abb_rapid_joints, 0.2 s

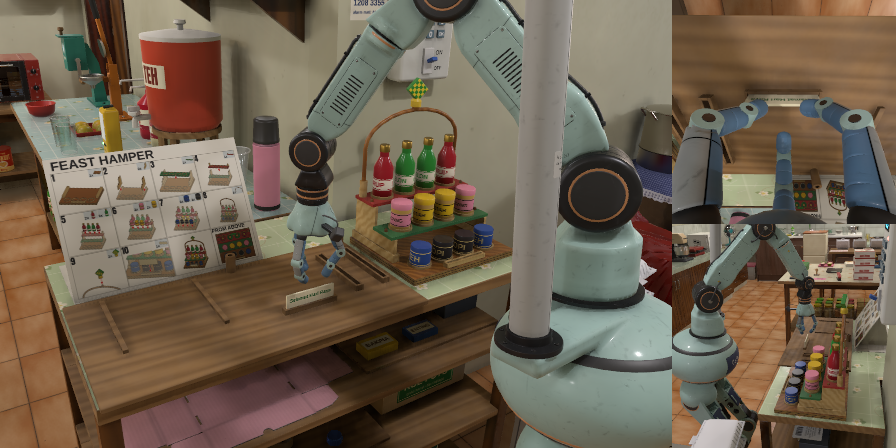R joints -34 32 111 -9 32 -17, 369 265 95, 1 0 -100, 52 85 0, 39, tips 0 -28 146, 24 14 146, -24 14 147. Torso joints 282. Base. Camera -483 810 634, 75 -53 -40, -56 -82 3
MoveAbsJ [-34.4,31.5,110.6,-8.8,31.8,-16.7], vmax, fine, tool0;
g_MoveTo 39.4;
Set_thumb [0.0,-28.0,146.2];
Set_index [24.0,13.9,146.5];
Set_middle [-23.9,13.6,146.7];
Set_torso [281.6];
Set_base [0.0,0.0,0.0];

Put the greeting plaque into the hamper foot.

MoveAbsJ [-34.3,32.8,110.7,-8.9,30.1,-16.4], vmax, fine, tool0;
g_MoveTo 39.7;
Set_index [24.2,13.9,146.5];
Set_middle [-24.2,13.7,146.8];
Set_base [0.0,0.1,0.0];
